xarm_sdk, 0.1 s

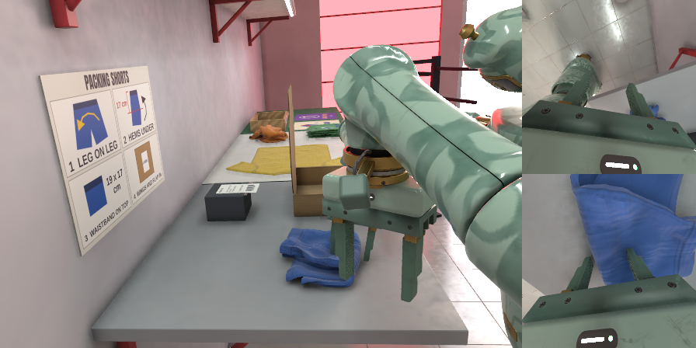R 448 -98 18, 14 0 -99, 99 -10 14, 60. L 418 266 182, 0 1 -100, 87 -50 -1, 66. Base. Camera 447 677 435, 22 -93 -29, -98 -21 -7
right.set_servo_cartesian([447.8, -98.2, 18.4, 172.2, -0.8, 84.2])
right.set_gripper_position(466)
left.set_servo_cartesian([418.4, 265.7, 181.5, -179.7, -0.2, 59.9])
left.set_gripper_position(507)
base.move(0.0, 0.0, 0.0)

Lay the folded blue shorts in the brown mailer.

right.set_servo_cartesian([447.2, -98.2, 15.7, 172.2, -0.8, 84.2])
base.move(0.0, -0.1, 0.0)
